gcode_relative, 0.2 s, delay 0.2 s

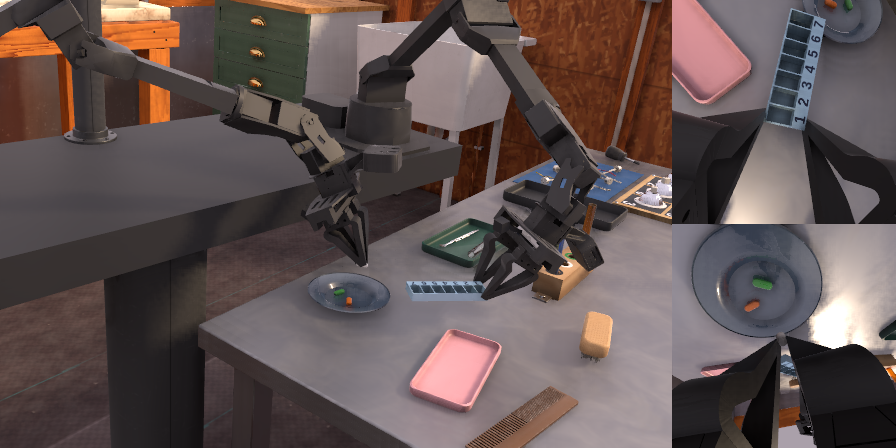R 353 114 69, 45 26 -85, -48 88 1, 7. L 496 218 49, -30 -41 -86, -80 60 0, 35. Camera 930 -584 489, -62 68 -38, 71 70 9

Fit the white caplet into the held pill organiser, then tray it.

T1 G91 G1 X21.2 Y-22.7 Z13.9 A1.1 B6.3 C-9.3 S2.0
T2 G91 G1 X-9.4 Y-25.2 Z9.0 A0.1 B-0.1 C5.1 S29.8
